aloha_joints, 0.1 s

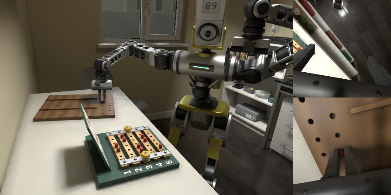R joints 78 118 -91 118 -91 77 -38, 209 -517 32, 0 0 -100, 60 -80 0, 11. L joints 149 48 -109 111 -46 101 -119, 317 192 321, 0 0 -100, 0 100 0, 110. Torso joints 288. Base. Camera 1116 202 486, -84 -41 -35, -45 89 4
[2.593, 0.831, -1.907, 1.933, -0.794, 1.762, -2.079, 1.00, 1.359, 2.067, -1.594, 2.058, -1.583, 1.339, -0.657, 0.10, 0.288, 0.000, 0.000, 0.000]

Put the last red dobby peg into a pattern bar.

[2.593, 0.831, -1.907, 1.933, -0.794, 1.762, -2.079, 1.00, 1.360, 2.069, -1.584, 2.060, -1.578, 1.348, -0.659, 0.00, 0.288, 0.000, 0.000, 0.000]
